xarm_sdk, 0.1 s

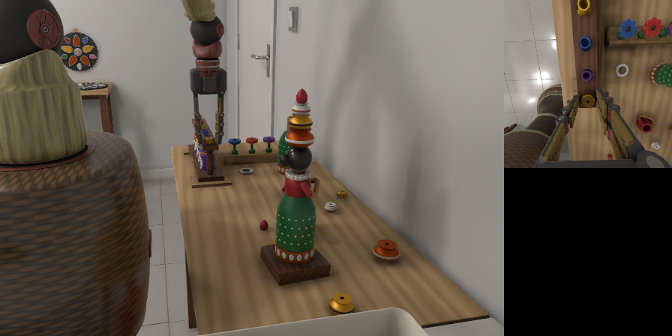R 359 425 135, 0 0 -100, 100 1 0, 36. Camera 238 -721 450, 19 92 -34, 98 -20 1
arm.set_servo_cartesian([358.6, 425.3, 134.9, -179.7, 0.2, 90.7])
arm.set_gripper_position(234)

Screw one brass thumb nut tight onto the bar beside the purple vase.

arm.set_servo_cartesian([358.2, 424.8, 134.2, -179.7, 0.2, 117.7])
